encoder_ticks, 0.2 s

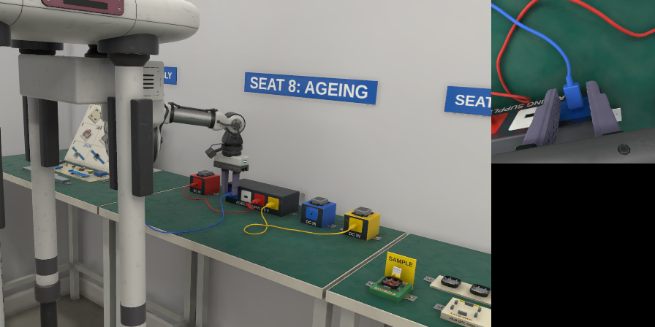R joints -63 96 96 97 -95 -83 -34, 751 141 50, 0 0 -100, -1 100 1, 30. Torso joints 603. Base. Camera -433 -840 466, 77 60 -21, 62 -78 5
1326,3136,3146,3151,971,1102,1665,30,603,0,0,2048

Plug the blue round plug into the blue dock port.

1307,3169,3114,3173,939,1082,1606,30,603,0,0,2048
